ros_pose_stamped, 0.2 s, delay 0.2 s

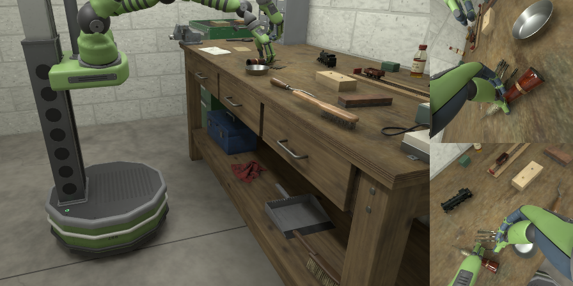R 767 -328 1056, 18 63 -76, 38 -76 -53, 12, tips 15 28 147, 23 55 144, 6 54 144. L 807 -194 920, 26 19 -95, -36 93 9, 26, tips 15 -20 147, 23 -62 144, 6 -61 144. Camera 90 -1688 1230, 27 87 -41, 95 -30 -1
right_pose: {position: {x: 0.7669, y: -0.3276, z: 1.0559}, orientation: {x: -0.925, y: -0.154, z: -0.152, w: 0.314}}
right_gripper: {position: 0.0119}
right_thumb: {thumb_x: 0.0153, thumb_y: 0.0277, thumb_z: 0.1468}
right_index: {index_x: 0.0228, index_y: 0.0547, index_z: 0.1438}
right_middle: {middle_x: 0.0060, middle_y: 0.0545, middle_z: 0.1440}
left_pose: {position: {x: 0.8066, y: -0.1938, z: 0.9195}, orientation: {x: -0.175, y: 0.971, z: 0.073, w: 0.146}}
left_gripper: {position: 0.0262}
left_thumb: {thumb_x: 0.0148, thumb_y: -0.0203, thumb_z: 0.1467}
left_index: {index_x: 0.0226, index_y: -0.0616, index_z: 0.1438}
left_middle: {middle_x: 0.0060, middle_y: -0.0614, middle_z: 0.1438}

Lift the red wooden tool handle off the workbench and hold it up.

right_gripper: {position: 0.0122}
right_thumb: {thumb_x: 0.0153, thumb_y: 0.0274, thumb_z: 0.1468}
right_index: {index_x: 0.0228, index_y: 0.0549, index_z: 0.1439}
right_middle: {middle_x: 0.0060, middle_y: 0.0547, middle_z: 0.1441}
left_pose: {position: {x: 0.8017, y: -0.1835, z: 0.9178}, orientation: {x: -0.229, y: 0.965, z: 0.070, w: 0.111}}
left_gripper: {position: 0.0109}
left_thumb: {thumb_x: 0.0149, thumb_y: -0.0250, thumb_z: 0.1478}
left_index: {index_x: 0.0222, index_y: -0.0587, index_z: 0.1430}
left_middle: {middle_x: 0.0059, middle_y: -0.0587, middle_z: 0.1428}
